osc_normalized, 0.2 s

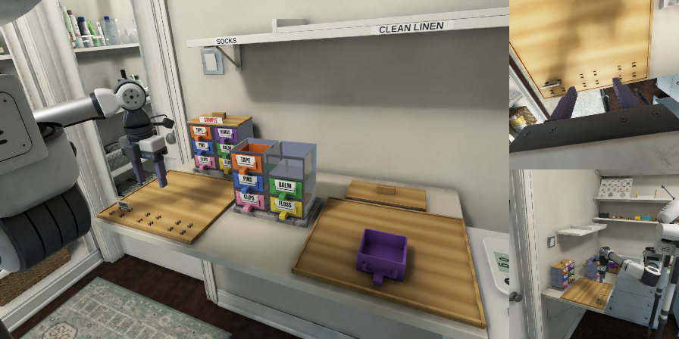R 583 171 123, 1 0 -100, 0 -100 0, 66. Base. Camera 89 -408 456, 80 43 -42, 45 -89 -8

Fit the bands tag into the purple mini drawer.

[-0.040, 0.267, -0.122, 0.000, 0.000, 0.000, -0.20, 0.000, 0.000, 0.000]
